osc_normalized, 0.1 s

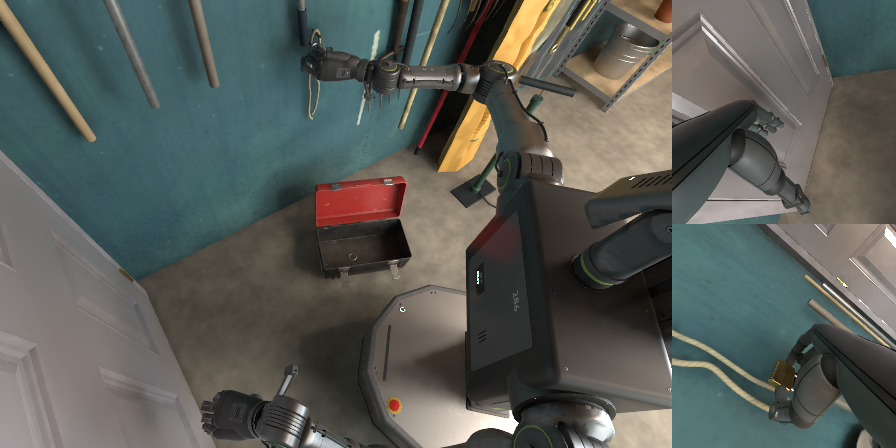R 652 -698 837, 71 -70 0, 70 71 0, 21, tips 20 29 128, 20 81 130, 7 53 75, -12 51 67, -26 50 61. L 601 265 546, 0 0 -100, -100 0 0, 114, tips 18 13 147, 25 -124 148, 5 -124 149, -15 -125 145, -33 -123 122. Camera 455 303 1509, 2 -52 -85, -98 -18 9

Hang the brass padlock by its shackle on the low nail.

[-0.002, -0.004, -0.015, 0.000, 0.000, 0.000, 0.90, 0.000, 0.000, 0.000, 0.000, 0.000, 0.000, 0.000, 0.000, 0.000, 0.000, 0.000, 0.000, 0.000, 0.000, 0.000, 0.000, 0.000, 0.000, 0.000, 0.000, 0.000, -1.00, 0.000, 0.000, 0.000, 0.000, 0.000, 0.000, 0.000, 0.000, 0.000, 0.000, 0.000, 0.000, 0.000, 0.000, 0.000]
